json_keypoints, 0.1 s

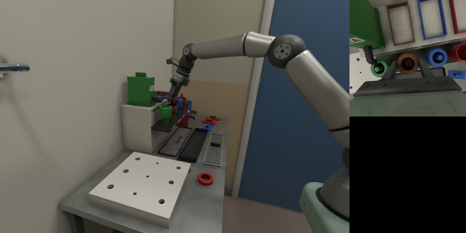R 700 -245 269, 37 -4 -93, -10 -100 0, 58. Base. Camera 438 548 437, 28 -91 -31, -95 -31 3
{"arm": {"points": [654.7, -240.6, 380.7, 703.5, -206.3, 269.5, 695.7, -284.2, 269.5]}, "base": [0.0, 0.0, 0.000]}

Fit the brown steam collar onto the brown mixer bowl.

{"arm": {"points": [653.6, -240.3, 359.3, 701.9, -210.9, 248.1, 695.1, -278.8, 248.2]}, "base": [-0.2, 0.0, 0.000]}
